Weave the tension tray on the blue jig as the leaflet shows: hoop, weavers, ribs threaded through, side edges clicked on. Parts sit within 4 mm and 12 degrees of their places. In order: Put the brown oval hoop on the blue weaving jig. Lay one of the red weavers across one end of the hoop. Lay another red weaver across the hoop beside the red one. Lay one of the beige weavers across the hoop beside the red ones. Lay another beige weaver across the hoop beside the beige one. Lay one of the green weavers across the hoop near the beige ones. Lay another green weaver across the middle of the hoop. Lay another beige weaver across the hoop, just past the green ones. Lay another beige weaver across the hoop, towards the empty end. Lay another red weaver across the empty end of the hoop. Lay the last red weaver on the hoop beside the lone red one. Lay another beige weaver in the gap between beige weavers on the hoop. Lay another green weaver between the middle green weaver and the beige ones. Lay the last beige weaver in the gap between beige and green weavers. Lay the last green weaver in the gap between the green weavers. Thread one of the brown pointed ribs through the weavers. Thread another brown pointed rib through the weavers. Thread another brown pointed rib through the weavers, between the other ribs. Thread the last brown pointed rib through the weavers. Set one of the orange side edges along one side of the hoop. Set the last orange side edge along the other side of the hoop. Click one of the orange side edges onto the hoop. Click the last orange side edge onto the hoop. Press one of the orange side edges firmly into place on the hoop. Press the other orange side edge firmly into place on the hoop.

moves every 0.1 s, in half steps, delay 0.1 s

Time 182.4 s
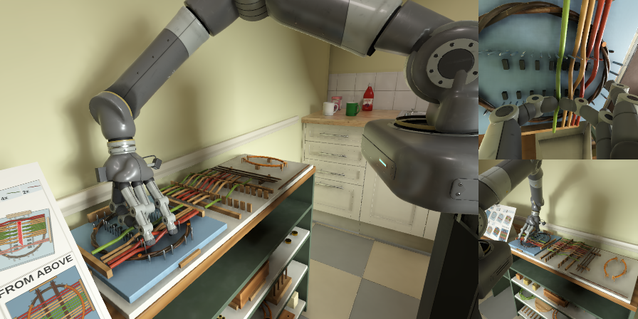C518 R437582383509597477582480447001t500487658i530595676m500511660r470596676e510456405

R505502507
hold
hold
Rt500504498m500494498
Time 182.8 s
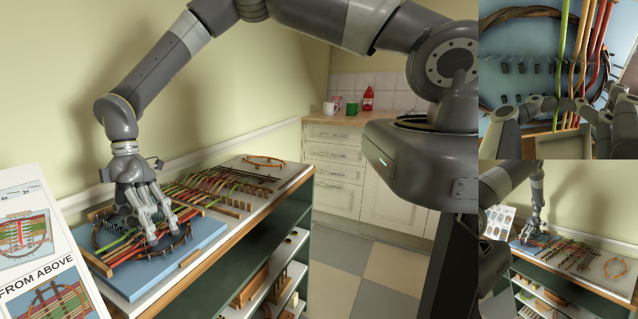C518 R438583384509597477582480447001t500487658i530595676m500511660r470596676e511456407

Rt500501499m500498499
Rt500499500m500501500
Rt500498500m500502500
hold
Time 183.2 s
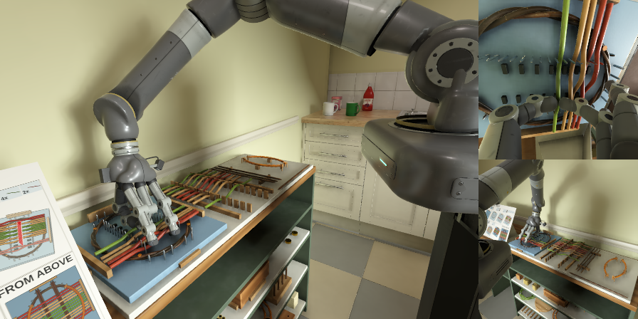C518 R438583384509597477582480447002t500486658i530595676m500511660r470596676e511456406

Ri500511494r500511494
Ri500519490r500517490
Ri500523486r500520487
R500498500r500515489
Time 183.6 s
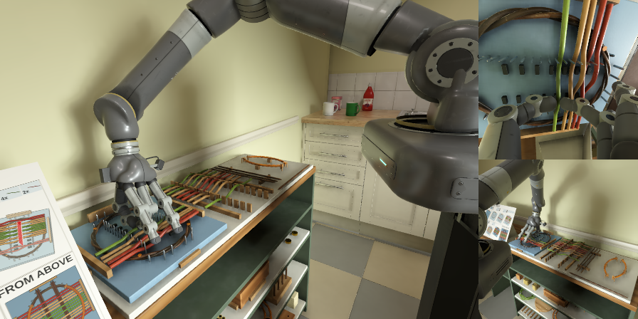C518 R438583385509597477582480447004t500485658i530609669m500513660r470609669e511456407

R500486500r500512491
R501472502500502500500i500505496r500508494
R506458505500508500500
R515454514499518498500i500505496r500501499
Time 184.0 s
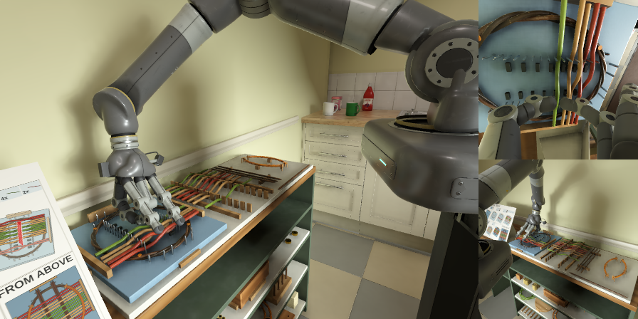C518 R438578385508597477582480446004t500485658i530618663m500513660r470624658e512454406

R528464529499540498500i500505495r500501499
R540480542502562499500r500502498
R547492552502574499500i500504496
R551498554499580498500i500503497
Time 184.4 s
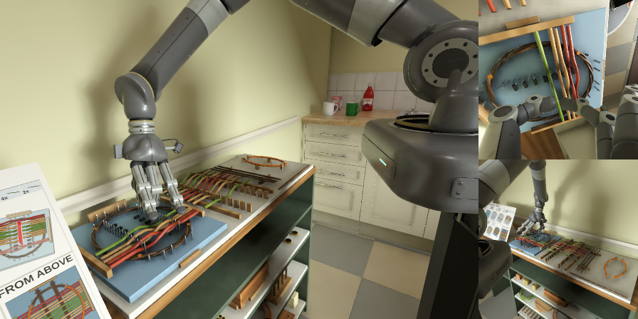C518 R443572391502597476563480425004t500485658i530620661m500513660r470623659e520444408

R558500560499588498500i500503497
R561498565500594497500
R562498566500596497500i500503497
R562500566499596496500i500503497
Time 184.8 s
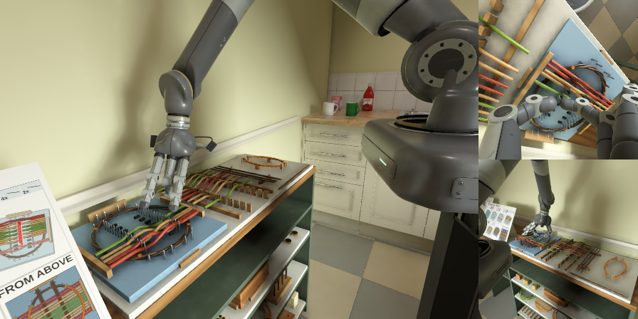C518 R457572406486597481492479402004t500485658i530619662m500513660r470623659e531432409

R561500567498596497500i500503497
R559500566499596498500i500503497
R561500565499596498500e511472460
R560500563498596497500i500505496e501478457
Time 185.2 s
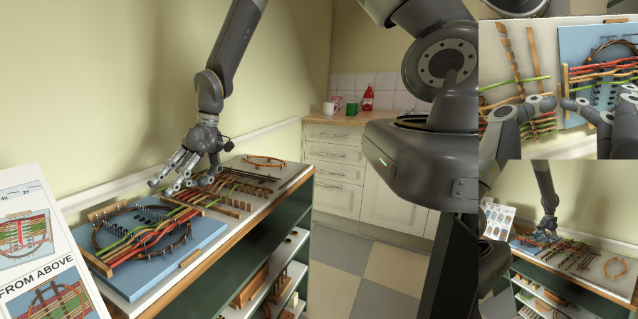C518 R471572421477597493428479434004t500485658i530616665m500513660r470623659e538424405

R558500564498596497500i500506495
R559500566499596498500i500505496
R558500564499596498500i500505496
R556504561499594498500i500505496
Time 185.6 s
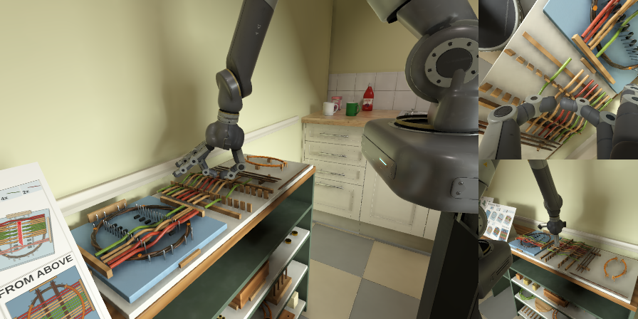C518 R482572434478597506403479493004t500485658i530619662m500513660r470623659e539420397

R548520554499580498500i500505496
R538538542502562499500
R520552525502534499500
R505558507
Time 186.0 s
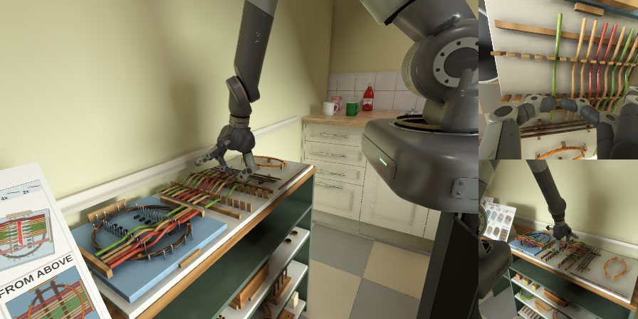C518 R494577447486598517418479554004t500485658i530623658m500513660r470623659e532423393

R500550500i500502498
R500534497
R500516497
R499504498500500500500i500503497
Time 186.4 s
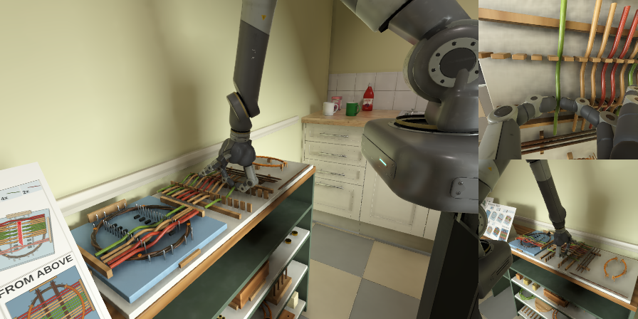C518 R494587447487598517419479555005t500485658i530623659m500513660r470623659e528430400

hold
Rm500501500
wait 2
Rt500505500i500502498m500495500r500502498
hold
Rm500500499
